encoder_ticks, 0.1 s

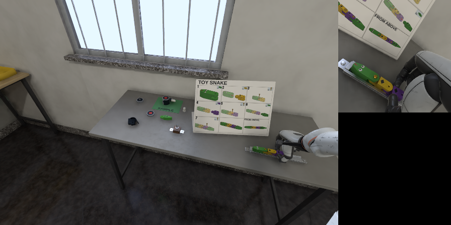R joints 20 22 109 43 22 -72, 677 -142 11, 4 -2 -100, 100 7 4, 6, tips 24 46 154, 25 83 157, 9 64 89, -15 60 80, -31 59 73. Torso joints 360. Base. Camera 22 186 678, 73 28 -63, 36 -93 0
2270,2295,3286,2540,2294,1228,6,24,46,154,25,83,157,9,64,89,-15,60,80,-31,59,73,360,0,0,2048

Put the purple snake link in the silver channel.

2270,2295,3287,2542,2294,1226,0,24,50,153,26,79,155,9,63,89,-15,61,80,-31,59,73,360,0,0,2048
